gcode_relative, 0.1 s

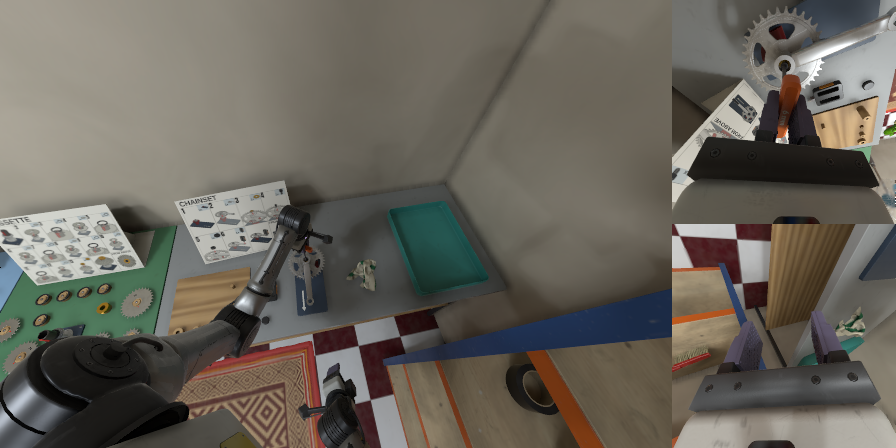R 206 18 90, 41 24 -88, 34 86 39, 60. L 453 358 215, 1 0 -100, -98 -20 0, 15. Base. Head 35 57. Camera 217 40 948, 44 31 -84, 58 -81 0

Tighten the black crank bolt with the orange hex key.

T2 G91 G1 X0.0 Y0.0 Z0.0 A0.0 B0.0 C0.0 S0.0
